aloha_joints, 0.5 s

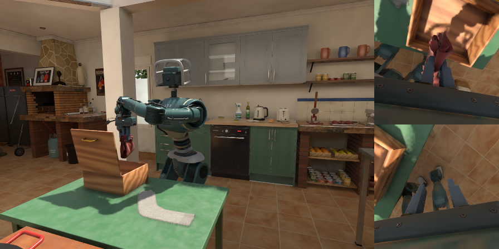R joints 121 71 -120 139 -84 83 -100, 298 -254 202, 0 0 -100, -25 -97 0, 43. L joints 94 16 -79 105 97 -100 124, 370 -1 265, -1 0 -100, 55 -83 0, 11. Torso joints 419. Base. Camera 871 1172 498, -62 -77 -13, -78 63 -1
[1.634, 0.274, -1.382, 1.835, 1.691, -1.750, 2.165, 0.10, 2.120, 1.238, -2.095, 2.434, -1.460, 1.442, -1.745, 0.39, 0.419, 0.000, 0.000, 0.000]

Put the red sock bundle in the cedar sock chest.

[1.630, 0.285, -1.378, 1.845, 1.689, -1.745, 2.158, 0.05, 2.120, 1.231, -2.094, 2.435, -1.457, 1.441, -1.738, 0.39, 0.419, 0.007, -0.035, -0.130]
